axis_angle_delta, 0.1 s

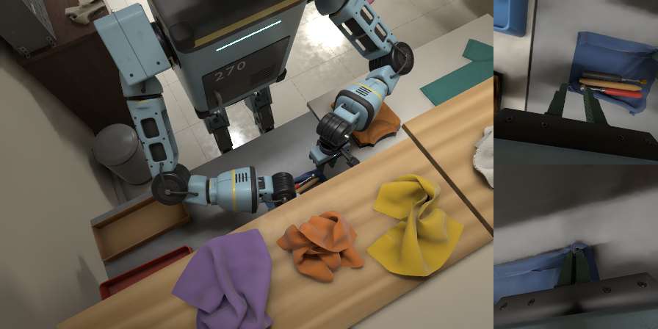R 489 -68 27, 38 -1 -92, -1 -100 1, 4. L 386 120 103, 15 0 -99, -1 -100 0, 30. Base. Camera 610 -234 1045, -35 13 -93, 47 88 -6

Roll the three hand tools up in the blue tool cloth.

right position: 0.0 0.0 0.0; gripper: 0.4
left position: -3.0 0.2 0.4; rotation: 0.06 1.00 0.00 3.6
base: 0.0 0.0 0.0
